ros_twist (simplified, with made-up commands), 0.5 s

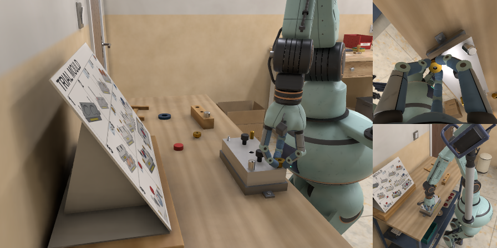R 216 255 77, 0 0 -100, 47 -89 0, 18, tips 0 -17 145, 17 0 145, -8 16 145. Base. Camera 562 871 428, -17 -92 -36, -98 18 0

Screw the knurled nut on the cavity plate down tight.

twist: {linear: {x: 0.000, y: -0.002, z: 0.001}, angular: {x: 0.00, y: -0.01, z: 1.20}}
gripper: {position: 0.028}
thumb: {thumb_x: -0.002, thumb_y: -0.060, thumb_z: 0.031}
index: {index_x: 0.090, index_y: -0.002, index_z: 0.046}
middle: {middle_x: -0.040, middle_y: 0.078, middle_z: 0.047}
cmd_vel: {linear: {x: 0.000, y: 0.000}, angular: {z: 0.000}}
